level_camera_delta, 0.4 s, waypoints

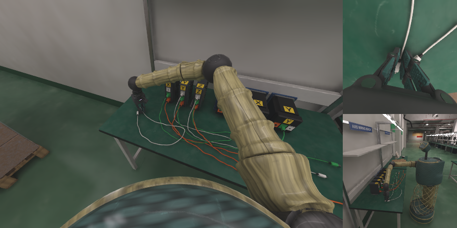R -225 662 666, -1 100 2, -81 0 -58, 12. Base. Head -8 47. Camera 680, 0 73 68, 100 0 0

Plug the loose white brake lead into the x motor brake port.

R539380488500508500494 B500500500
